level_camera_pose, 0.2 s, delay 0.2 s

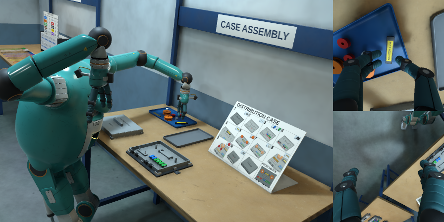R -187 398 1033, 1 100 0, 19 0 98, 126, tips 0 -75 146, 12 74 147, -12 74 147. L 163 720 1912, 0 100 1, 20 1 -98, 29, tips 0 24 146, 12 -23 147, -12 -22 147. Base. Camera 780, 3 34 94, 100 -9 0
R453600508501600500519500598126t500500500i500500500m500500500 L541680728500600501520501402029t500500500i500500500m500500500 B500500500

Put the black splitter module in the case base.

L541684727500600501519501402029
